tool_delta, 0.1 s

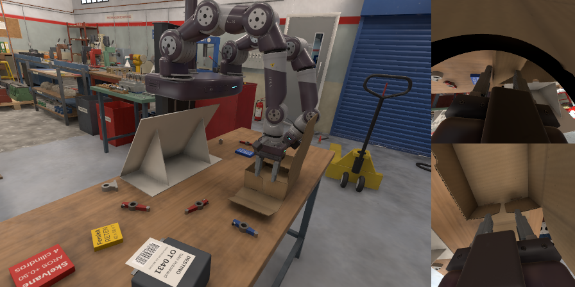R 205 379 708, 0 100 0, 84 0 -54, 50. L 291 390 917, -49 86 13, -54 -18 -82, 49. Base. Camera 463, 3 36 93, 100 -7 0

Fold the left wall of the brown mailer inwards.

R500499506501500500501 L504497518510498495499 B500500500
